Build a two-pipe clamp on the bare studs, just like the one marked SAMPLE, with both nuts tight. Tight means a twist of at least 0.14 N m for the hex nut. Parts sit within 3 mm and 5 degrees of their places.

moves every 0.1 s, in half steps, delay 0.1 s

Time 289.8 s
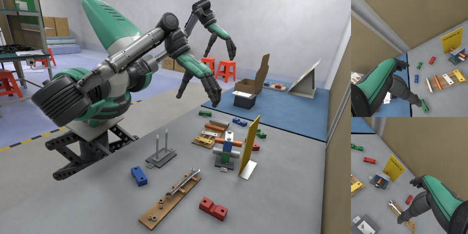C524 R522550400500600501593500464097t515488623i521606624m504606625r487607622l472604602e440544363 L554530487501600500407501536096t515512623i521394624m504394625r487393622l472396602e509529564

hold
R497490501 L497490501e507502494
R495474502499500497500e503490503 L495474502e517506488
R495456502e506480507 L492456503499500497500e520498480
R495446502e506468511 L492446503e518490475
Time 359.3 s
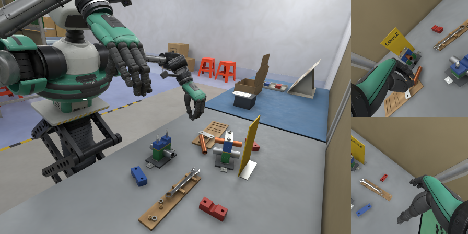C524 R478529359500600501581500441097t515488623i521606624m504606625r487607622l472604602e388525351 L525584441501600500428501569000t515459625i524445626m506448626r490460566l478461560e503548544

Lt501488496i499506498m500506497r500500499l501500498
Lt502479491i498509496m499511494r500500497l501500497
L504504500503490499500t502483493i498506497m499508495r500500498l501500498
L515514500508472497500t501499498i500495499m500496498l500499500
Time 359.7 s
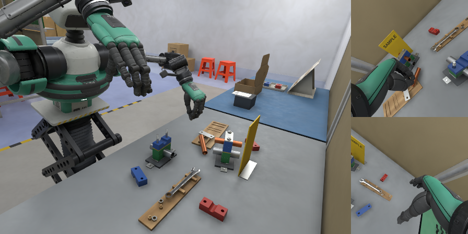C524 R478529360500600501581500441097t515488623i521606624m504606625r487607622l472604602e388525351 L525584441500600499428501569000t515456624i524449625m507450625r490460565l479461558e503548544

L526526501513452495500t500517501i502485501m500482501r500500502l500500502
L536536503519434493500t500524501i501483501m500484500
L541540501521424492500t499520502i500486501m500485501
L543542502524422491500t499510500e520520402
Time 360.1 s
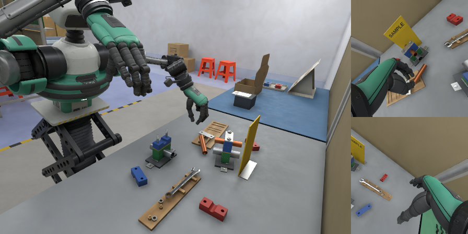C524 R478529360500600501581500441097t515488623i521606624m504606625r487607622l472604602e388525351 L531591442501599510406498535024t516473624i525433626m506434625r490460566l479461559e507553529

L534540502521434492500e512514415
L523536502513456495500t500501500
L513526501506476496500
L504514502
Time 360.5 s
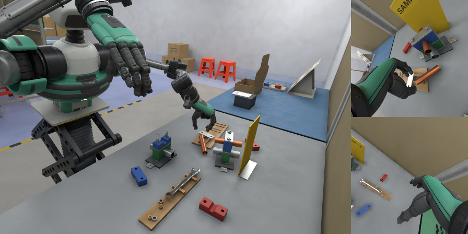C524 R478529359500600501581500441097t515488623i521606624m504606625r487607622l472604602e388525351 L538599443498597522400499493035t515478624i524429626m506428625r490460566l479461559e509555516

hold
hold
hold
L501520503
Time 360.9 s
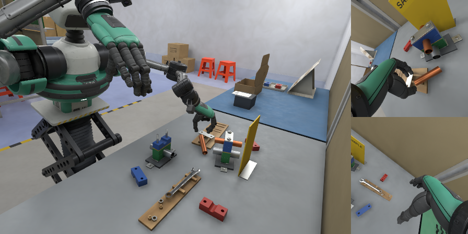C524 R478529360500600501581500441097t515488623i521606624m504606625r487607622l472604602e388525351 L538600443498597523400500491035t515478625i524429626m506428625r490460566l479461559e509556516

L500540504502502501500
L501546503
L500538500
L498522499
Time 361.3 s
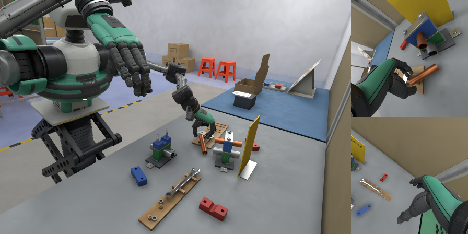C524 R478529360500600501581501441097t515488623i521606624m504606625r487607622l472604602e388525351 L539609443498597524400500492035t515478625i524429626m506428625r490460566l479461559e508559516

hold
hold
Lt500496500i500505500m500503500
Lt500494500i500507500m500505500
Lt500494500i500507500m500505500
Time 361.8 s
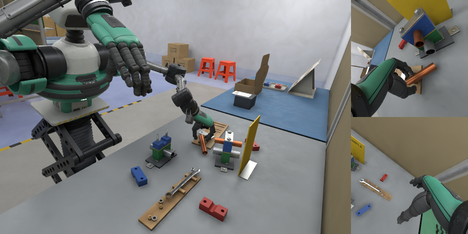C524 R478529360500600501581500441097t515488623i521606624m504606625r487607622l472604602e388525351 L538610443498597524400500492028t515475625i524433626m506431625r490460566l479461559e508559516

Lt500495500i500507500m500505500
Lt500495500i499503499m500505500
Lt500495500m500505500
L499500502t500500499m500505500
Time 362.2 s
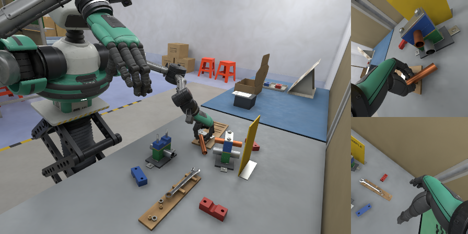C524 R478529360500600501581500441097t515488623i521606624m504606625r487607622l472604602e388525351 L538610443498597523400500492019t515470625i524437626m506437626r490460566l479461559e508559516

Lt500494498i500505499m500503499
Lt501484495i499510498m499507497r500500498l500500498
Lt502474491i498513496m499510495r500500497
L500494500t503473490i498514495m499512494l501500497
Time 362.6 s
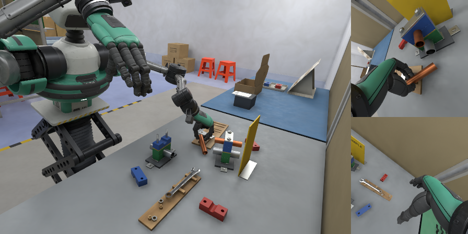C524 R478529360500600501581500441097t515488623i521606624m504606625r487607622l472604602e388525351 L538610443498597523400500492016t515469624i524438626m506438625r490460564l479461558e508559516

L500468500t503473490i498515495r500500497
L500436500r500500497l501499497
L498406499r500500497e510462498
L496392498500502500500i498508497m500505498r500500497l500500498e511456496
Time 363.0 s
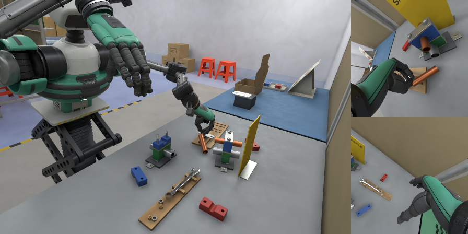C524 R478529360500600501581500441097t515488623i521606624m504606625r487607622l472604602e388525351 L538597443498597523400500492000t516453619i523446623m505447621r491460560l479460555e509555516

L487396490499512502500r500500497l500500498e509450495
L477414479497528501500t499509505i501500502m501498504r499500506l500501506e507438503
L469442473495554502500t499507505e503446528
L469470475494562504500t499504504i501502501m500500503l500500505e499472537
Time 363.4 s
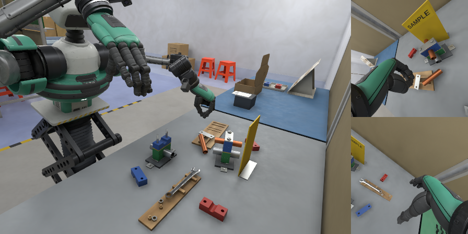C524 R478529359500600501581501441097t515488623i521606624m504606625r487607622l472604602e388525351 L534579439503598521401500515000t515459623i524446625m506446625r490460564l479461558e511543518

L482490487497538503500t500498501i500504500m500504501
Lt501494498i499504499m500503499
Lt502483494i498509497m499507496r500499498l500500498
Lt502483494m499507496r500500497l501500497
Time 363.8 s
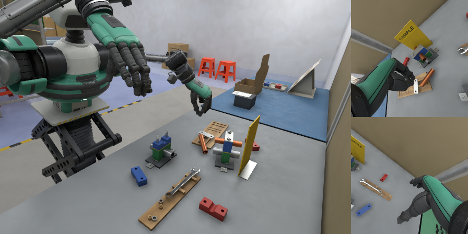C524 R478529360500600501581501441097t515488623i521606624m504606625r487607622l472604602e388525351 L532578437505598519405499531000t515456624i524449625m506448625r490460565l479461559e510542521

Lt501493498i499504499m500503499l501500498
L503512503503492499500t501497498i499501499m500500499
L510532507505482498500t500508500i501491500m501491500r500500501l500500501
L516552507508472497500t500519500i501483500m500484500r500500502l500500502
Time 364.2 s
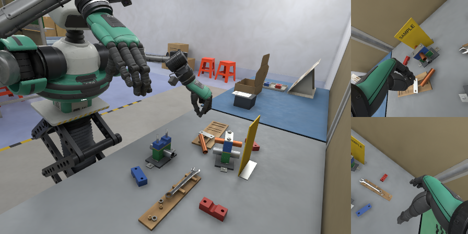C524 R478529360500600501581500441097t515488623i521606624m504606625r487607622l472604602e388525351 L533581438505598521403499525000t515457623i524447625m506446624r490460563l479461557e510543519

L520562509510466498500t500521501i500482500m500482501
L522566510510464498500i499487500r500500502
L519564511510466498500l500500501
L516558509508472497500e498518471
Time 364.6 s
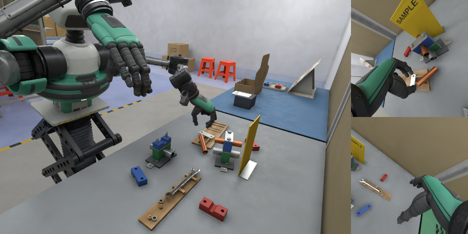C524 R478529360500600501581500441097t515488623i521606624m504606625r487607622l472604602e388525351 L537595440499596529400499499034t515477624i524429625m506428625r490460566l479461559e510549512

L511548505505480498500t500501500
L505530502503490499500
L501514503
hold
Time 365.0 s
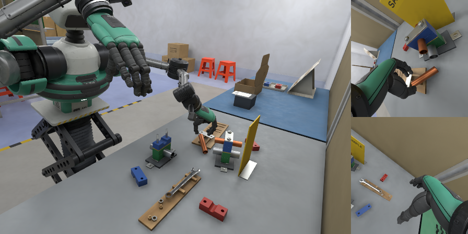C524 R478529360500600501581500441097t515488623i521606624m504606625r487607622l472604602e388525351 L539602441497595531401500490035t515478624i524428625m506428625r490460566l478461560e510551509

hold
L500500500
L501518498503498499500
L501536498504496500500
L499538497
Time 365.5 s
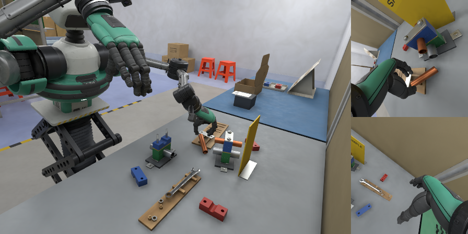C524 R478529360500600501581500441097t515488623i521606624m504606625r487607622l472604602e388525351 L539604441497595532401500489035t515478624i524428625m506428625r490460566l478461560e510552509

L500532500
L500518500
hold
hold
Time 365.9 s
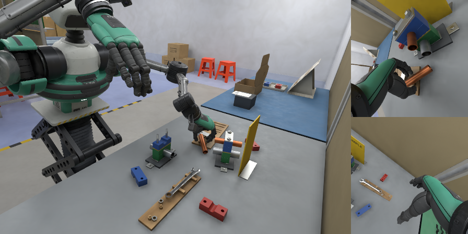C524 R478529360500600501581500441097t515488623i521606624m504606625r487607622l472604602e388525351 L539611441496594533401500488035t515478624i524428625m506428625r490460566l478461560e509555507

hold
Lt500495500i500505500m500505500
hold
Lt500495500i500505500m500505500
Lt500496500i500506500m500505500
